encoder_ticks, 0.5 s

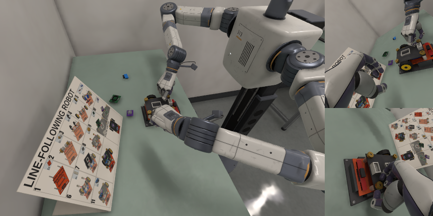R joints 85 42 -106 125 47 -49 51, 438 -42 69, 0 0 -100, 67 74 0, 15, tips 17 26 106, 17 69 108, 7 43 74, -10 40 66, -21 39 59. L joints 69 67 -70 103 121 -48 -48, 537 209 188, 13 -32 -94, -36 87 -34, 26, tips 15 -26 125, 24 -67 125, 7 -67 126, -10 -40 66, -21 -39 60. Torso joints 721. Base. Camera 646 549 657, -20 -65 -73, -97 25 4
3019,2522,841,3468,2586,1489,2628,15,17,26,106,17,69,108,7,43,74,-10,40,66,-21,39,59,2832,2810,1255,3217,3427,1507,1498,26,15,-26,125,24,-67,125,7,-67,126,-10,-40,66,-21,-39,60,721,0,0,2048

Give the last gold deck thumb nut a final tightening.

3019,2522,841,3468,2586,1488,2628,5,17,32,107,18,61,108,7,43,74,-10,40,66,-21,39,59,2832,2810,1255,3218,3426,1507,1498,26,15,-26,125,24,-67,125,7,-67,125,-10,-40,65,-21,-39,60,721,0,0,2048
